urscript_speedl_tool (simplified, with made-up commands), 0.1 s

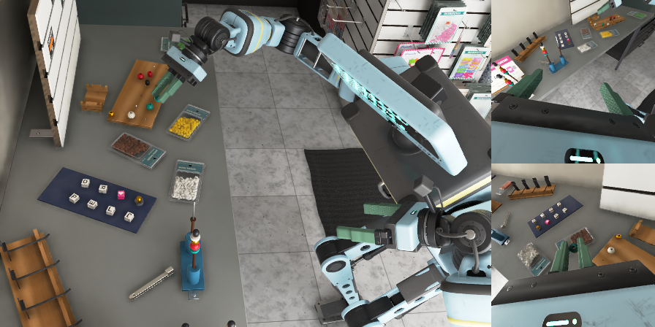R -125 886 1063, -59 57 -57, -69 0 72, 17. L 293 760 601, -76 50 43, 61 30 74, 110. Base. Camera 1832, 8 72 69, 99 -11 0

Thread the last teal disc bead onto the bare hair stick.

right: speedl(in_tool([0.083, -0.217, 0.024, 0.04, -0.02, -0.03]), a=5)
right: rq_move(228)
left: speedl(in_tool([0.000, 0.000, 0.000, 0.00, 0.00, 0.00]), a=5)
left: rq_move(0)
set_base([0.000, 0.000, 0.00])
